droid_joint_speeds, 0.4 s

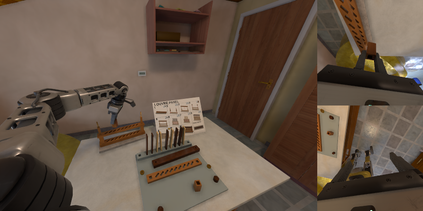R joints 122 58 -87 120 -59 107 -113, 320 -220 411, 0 0 -100, 0 -100 0, 110. L joints 103 81 -105 77 -103 100 -54, 358 603 237, -22 26 -94, -76 -65 0, 24. Torso joints 478. Base. Head 39 25. Camera 112 58 584, 70 57 -42, 63 -78 0

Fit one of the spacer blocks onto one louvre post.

[0.00, 0.00, 0.00, 0.00, 0.00, 0.00, 0.00, 0.00, 0.35, -0.06, -0.08, -0.80, -0.09, 0.27, -0.17, 0.83, 0.000, 0.000, 0.000, 0.000, 0.00, 0.00]
